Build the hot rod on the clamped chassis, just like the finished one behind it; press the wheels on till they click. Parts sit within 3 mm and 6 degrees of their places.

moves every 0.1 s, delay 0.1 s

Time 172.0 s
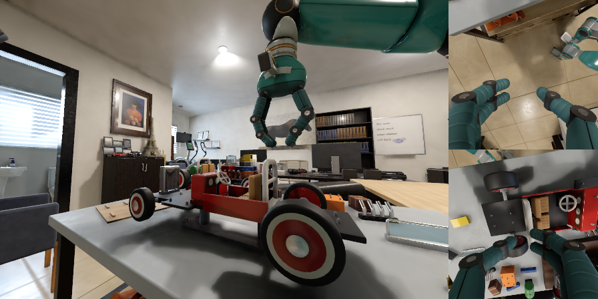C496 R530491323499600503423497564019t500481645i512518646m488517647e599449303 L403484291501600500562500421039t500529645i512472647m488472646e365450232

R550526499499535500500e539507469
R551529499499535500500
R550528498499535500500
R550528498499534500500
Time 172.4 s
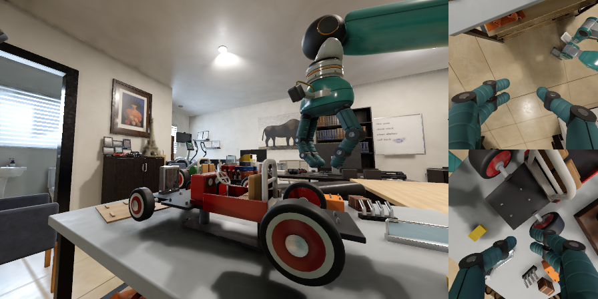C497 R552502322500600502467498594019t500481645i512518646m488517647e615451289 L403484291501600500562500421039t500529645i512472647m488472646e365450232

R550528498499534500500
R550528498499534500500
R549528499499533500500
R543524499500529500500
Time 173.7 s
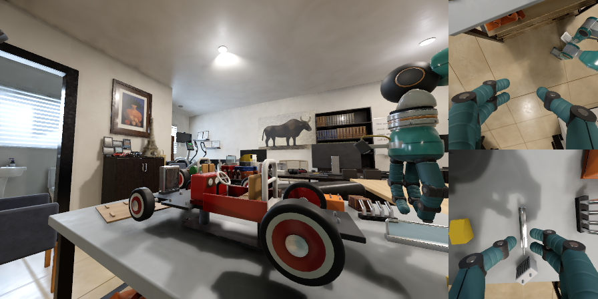C496 R589523319501600500551500586019t500481645i512518646m488517647e632453260 L403484291500600500562500421039t500529645i512472647m488472646e365450232

R500508500499500500500
R500514500
R500517500
R500515500
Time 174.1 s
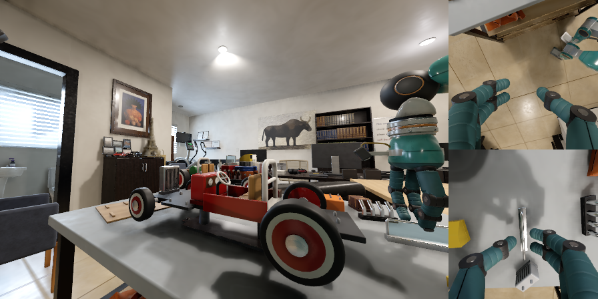C497 R589527319501600499551501586019t500481645i512518646m488517647e632454261 L403484291500600500562500421039t500529645i512472647m488472646e365450232

R500510500
R500505500
Rt500504500i500496500m500495500
Rt500505500i500495500
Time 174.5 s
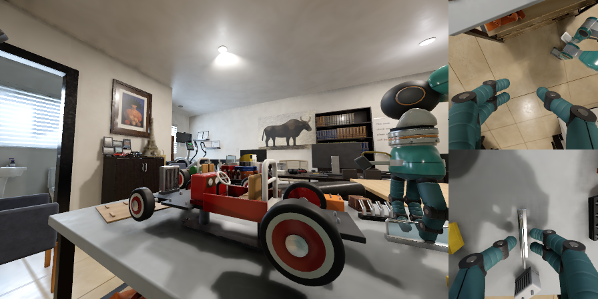C496 R589531319501600499551501586019t500482645i512518646m488517647e631454262 L403484291500600500562500421039t500529645i512472647m488472646e365450232

Rt500505500m500495500
Rt500505500i500495500m500494500
Rt500505500i500495500m500495500
Rt500505500i500495500m500494500
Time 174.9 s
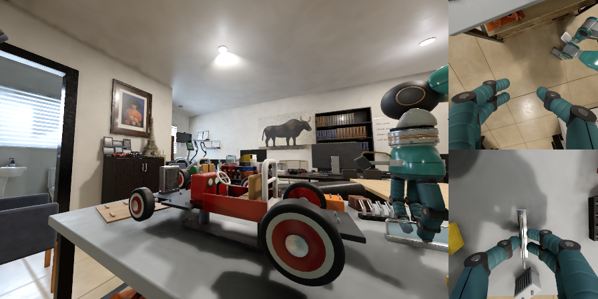C496 R589531319501600499551501586006t500488645i512512647m488511647e631454262 L403484291500600500562500421039t500529645i512472647m488472646e365450232

Rt500505500i500495500m500494500
Rt500505500i500495500
Rt500502499i500499499m500498499
Rt500506497i500496498m500495497
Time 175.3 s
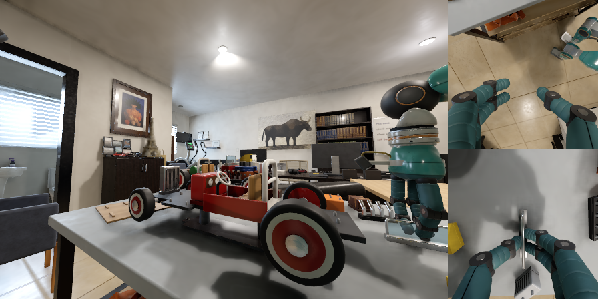C496 R589531319501600499551501586000t500491646i512508647m488507648e631454262 L403484291500600500562500421039t500529645i512472647m488472646e365450232

Rt500510494i500493496m500492495
Rm500492496
R500499500t500510495i500491496m500491496
R500494500i500492497
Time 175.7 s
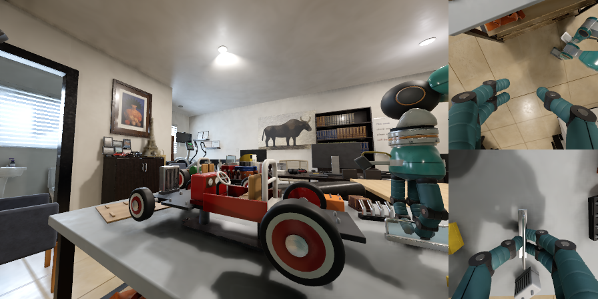C497 R589531319501600499551501586000t500493645i512508646m488506646e631454262 L403484291500600500562500421039t500529645i512472647m488472646e365450232

R500486500
R500474500
R499463501
R497456501
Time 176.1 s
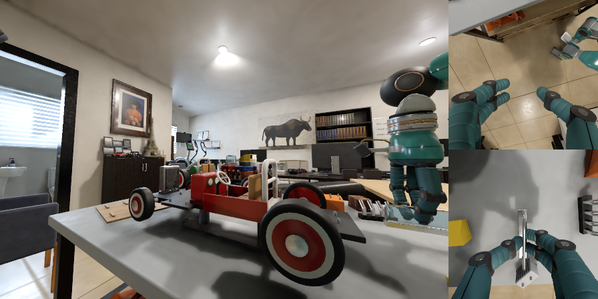C497 R589522320501600499551501586000t500493645i512507646m488506646e632453261 L403484291500600500562500421039t500529645i512472647m488472646e365450232

R494455502500499500500
R481458504500492500500
R467464507499484500500
R455472509499478499500e482497541
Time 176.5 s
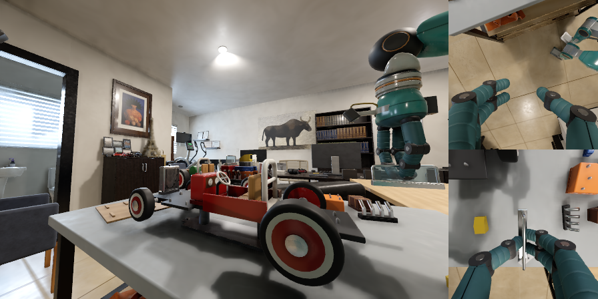C496 R583503321500600499544500590000t500493645i512507646m488506646e631452263 L403484291500600500562500421039t500529645i512472647m488472646e364450232

R447478511500475499500
R444480511501474500500
R443482511500473501500
R444481511500473500500
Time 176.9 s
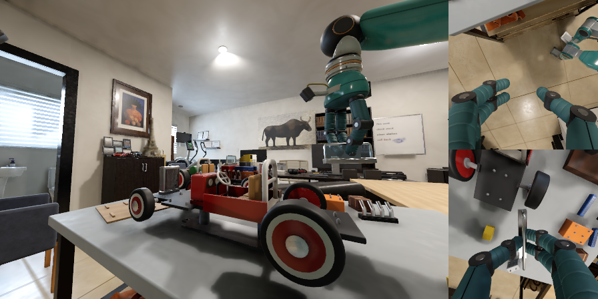C496 R560494326501600499507500600000t500493645i512507646m488506646e621451282 L403484291500600500562500421039t500529645i512472647m488472646e365450232

R444481512500474500500
R444482511500474500500e453491535
R443481511500474501500e450489530
R443481511500474501500e449484523
